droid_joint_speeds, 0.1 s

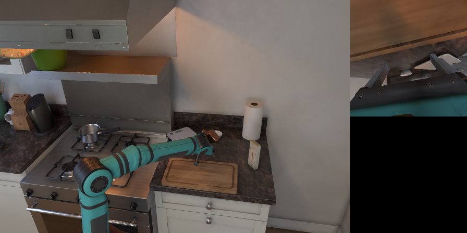R joints -5 1 104 36 47 -59, 766 153 45, 46 47 -75, -71 70 0, 110. Camera -38 -843 992, 47 74 -48, 83 -55 -4

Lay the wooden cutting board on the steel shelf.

[0.01, 0.01, 0.03, 0.03, -0.03, -0.04, 0.00]
